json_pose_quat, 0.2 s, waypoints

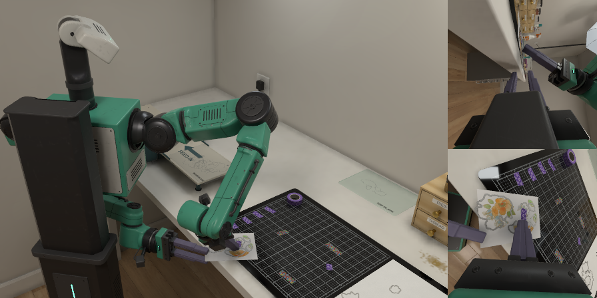R 6 -398 23, 52 -32 -79, 5 -91 41, 0. L -23 -320 5, -21 -98 -1, 0 -1 100, 22. Camera -912 -535 841, 86 15 -49, 17 -98 0
{"right": {"position": [0.006, -0.398, 0.023], "rotation": [0.194, 0.943, 0.081, 0.260], "gripper": 0.000}, "left": {"position": [-0.023, -0.320, 0.005], "rotation": [0.701, 0.705, -0.074, -0.076], "gripper": 0.022}}

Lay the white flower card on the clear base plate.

{"right": {"position": [0.005, -0.399, 0.022], "rotation": [0.194, 0.943, 0.077, 0.259]}, "left": {"position": [-0.027, -0.328, 0.005], "rotation": [0.702, 0.708, -0.055, -0.058], "gripper": 0.018}}
